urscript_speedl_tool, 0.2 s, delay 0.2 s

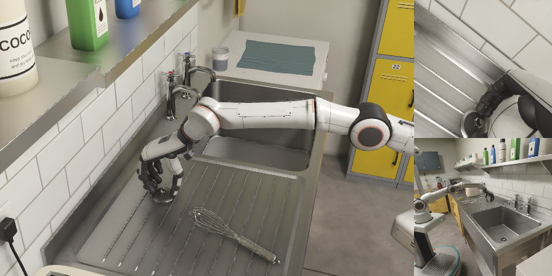R -121 909 1133, 0 100 -1, -96 0 27, 42, tips 22 26 176, 30 89 177, 6 90 178, -17 85 173, -39 88 155. Camera 1831, 1 54 84, 100 -2 0

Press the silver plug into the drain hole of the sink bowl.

speedl(in_tool([0.000, -0.012, 0.000, 0.00, 0.00, 0.00]), a=5)
rq_move(161)
set_thumb([-0.005, -0.004, 0.000])
set_index([0.000, 0.043, 0.000])
set_middle([0.000, 0.042, 0.000])
set_ring([0.001, 0.035, 0.000])
set_little([0.005, 0.042, 0.000])
